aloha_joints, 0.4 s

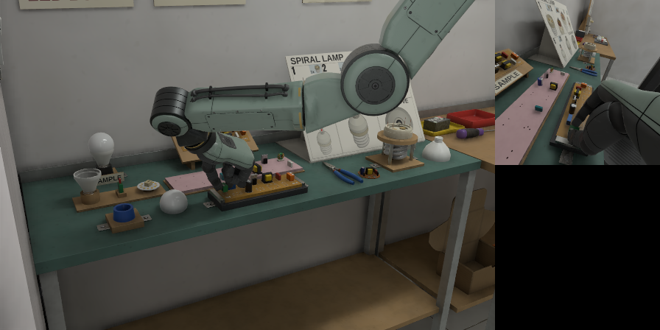R joints 10 25 59 -38 -107 152, 532 -242 49, 12 -37 -92, -93 -35 2, 0, tips 20 43 148, 22 68 149, 8 54 76, -13 52 67. Torso joints 757. Base. Camera 482 715 472, 0 -93 -37, -100 0 1
[0.178, 0.437, 1.036, -0.661, -1.875, 2.659, 0.00, 0.020, 0.043, 0.148, 0.022, 0.068, 0.149, 0.008, 0.054, 0.076, -0.013, 0.052, 0.067, 0.757, 0.000, 0.000, 0.000]

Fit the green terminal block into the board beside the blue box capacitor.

[0.178, 0.438, 1.018, -0.660, -1.858, 2.665, 0.00, 0.021, 0.049, 0.146, 0.023, 0.063, 0.147, 0.008, 0.054, 0.076, -0.013, 0.052, 0.067, 0.757, 0.000, 0.000, 0.000]
